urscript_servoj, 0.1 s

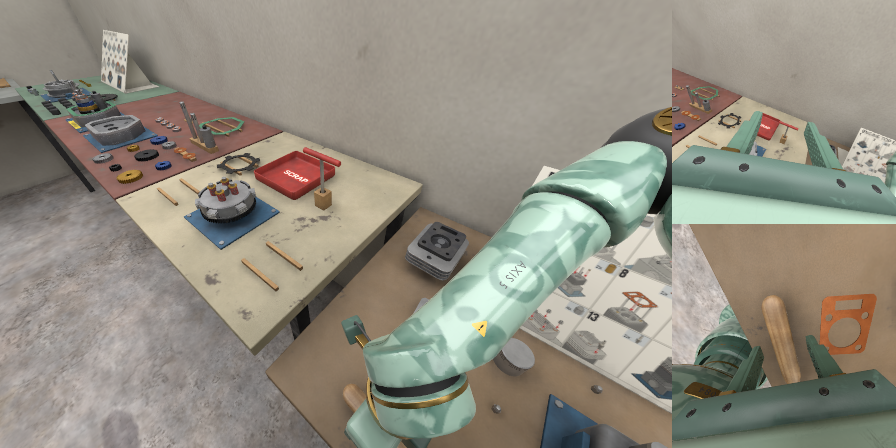R joints 119 14 -118 140 -124 77 60, 308 -63 52, 2 1 -100, 70 -71 0, 60. L joints 116 65 -38 126 -126 94 13, 497 239 536, 88 -40 -26, -41 -91 0, 60. Torso joints 197. Base. Head 0 41. Camera 232 0 495, 74 0 -67, 0 -100 0
servoj([2.0685, 0.2453, -2.0540, 2.4512, -2.1722, 1.3410, 1.0554]) # right
rq_move(116) # right
servoj([2.0196, 1.1327, -0.6605, 2.1923, -2.1967, 1.6348, 0.2187]) # left
rq_move(117) # left
set_torso([0.197])
set_base([0.000, 0.000, 0.0000])
set_head([0.0012, 0.7219])

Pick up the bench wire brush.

servoj([2.0381, 0.2363, -2.0874, 2.4396, -2.2203, 1.3338, 1.0708]) # right
set_base([0.000, 0.000, 0.0002])
